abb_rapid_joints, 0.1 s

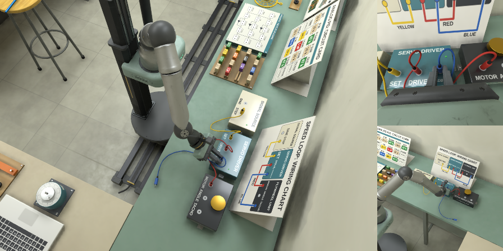R joints 46 39 -1 105 95 35 -130, 556 -374 70, 77 0 -64, 0 -100 1, 13. Torso joints 480. Camera 601 -794 1198, -19 41 -90, 91 42 0
MoveAbsJ [46.5,38.6,-1.1,105.4,94.6,34.8,-130.4], vmax, fine, tool0;
g_MoveTo 12.5;
Set_torso [479.7];

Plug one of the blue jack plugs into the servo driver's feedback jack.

MoveAbsJ [46.5,38.5,-1.1,105.4,94.5,34.8,-130.2], vmax, fine, tool0;
g_MoveTo 35.0;
